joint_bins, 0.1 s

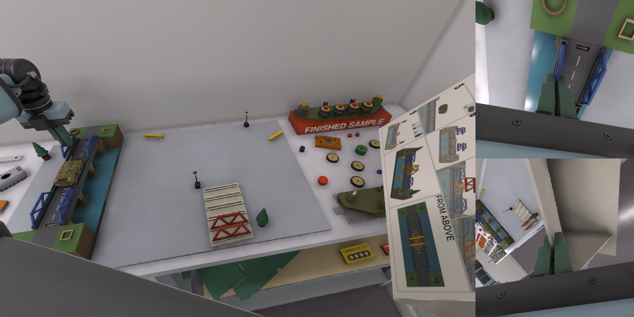R joints 127 62 -83 79 -56 101 -146, 479 -365 1256, 5 51 -86, -7 -86 -51, 3. L joints 89 66 -70 54 -97 88 12, 483 645 965, 1 -1 -100, 43 -91 1, 3. Torso joints 481. Base. Head 15 46. Camera 138 21 1404, 67 18 -72, 26 -97 0

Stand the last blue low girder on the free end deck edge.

128 128 128 128 128 128 128 8 129 126 127 125 128 131 127 7 128 128 128 128 128 128
